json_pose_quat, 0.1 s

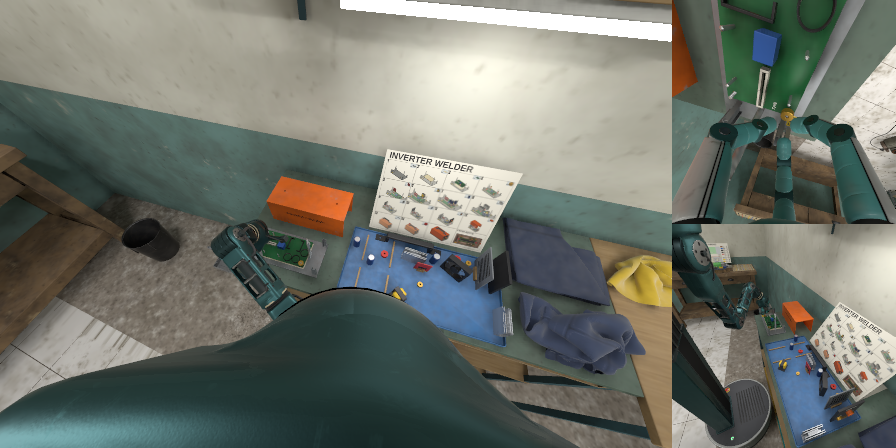R 390 356 69, 13 31 -94, -94 34 -1, 20, tips 0 -19 152, 15 9 152, -16 9 152. Base. Camera 98 14 764, 53 10 -84, 19 -98 0
{"arm": {"position": [0.390, 0.356, 0.069], "rotation": [0.141, -0.567, 0.807, 0.091], "gripper": 0.020, "thumb": [0.000, -0.019, 0.152], "index": [0.015, 0.009, 0.152], "middle": [-0.016, 0.009, 0.152]}, "base": [0.000, 0.000, 0.000]}

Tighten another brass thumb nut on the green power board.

{"arm": {"position": [0.391, 0.357, 0.068], "rotation": [0.186, -0.525, 0.820, 0.132], "gripper": 0.023, "thumb": [0.000, -0.020, 0.152], "index": [0.017, 0.010, 0.152], "middle": [-0.018, 0.010, 0.152]}}
